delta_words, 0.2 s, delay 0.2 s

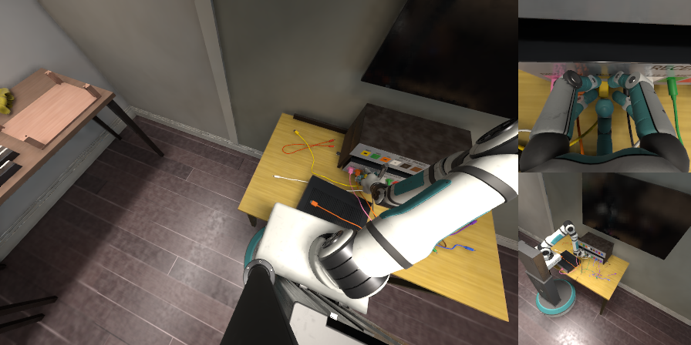R 554 821 354, 25 71 66, 36 56 -74, 27, tips 0 -22 146, 21 -7 146, 12 17 144, 12 -17 93, -17 -9 144. Base. Camera 1637, 0 91 42, 100 0 0

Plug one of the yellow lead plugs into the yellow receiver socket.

R left 2 down 2 near 2 tipaway 0 close 1t500500500i500500500m501500498r500500501l500502502 B500500500
